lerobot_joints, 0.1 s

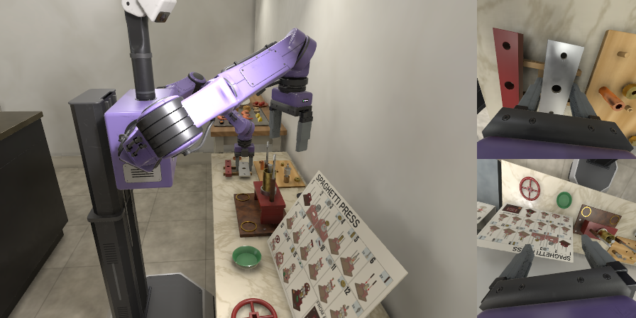R joints 148 59 61 99 -8 -137 65, 438 -312 412, 0 0 -100, -41 91 0, 94. L joints 114 67 38 115 -75 -70 -30, 424 324 23, 0 0 -100, 100 -7 0, 54. Torso joints 715. Base. Camera 229 -991 673, 12 90 -41, 99 -12 1
{"right_j1.pos": 147.8, "right_j2.pos": 59.4, "right_j3.pos": 60.6, "right_j4.pos": 99.5, "right_j5.pos": -7.6, "right_j6.pos": -137.0, "right_j7.pos": 65.2, "right_grip.pos": 100, "left_j1.pos": 114.3, "left_j2.pos": 66.7, "left_j3.pos": 38.0, "left_j4.pos": 114.8, "left_j5.pos": -74.6, "left_j6.pos": -69.8, "left_j7.pos": -30.1, "left_grip.pos": 57, "t1.pos": 715.3, "forward.pos": 0.0, "left.pos": 0.0, "turn_left.pos": 0.0}

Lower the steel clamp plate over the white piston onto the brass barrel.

{"right_j1.pos": 147.8, "right_j2.pos": 59.4, "right_j3.pos": 60.6, "right_j4.pos": 99.5, "right_j5.pos": -7.6, "right_j6.pos": -137.0, "right_j7.pos": 65.2, "right_grip.pos": 100, "left_j1.pos": 115.0, "left_j2.pos": 67.0, "left_j3.pos": 38.0, "left_j4.pos": 115.1, "left_j5.pos": -74.0, "left_j6.pos": -70.5, "left_j7.pos": -30.1, "left_grip.pos": 46, "t1.pos": 715.3, "forward.pos": 0.0, "left.pos": 0.0, "turn_left.pos": 0.0}
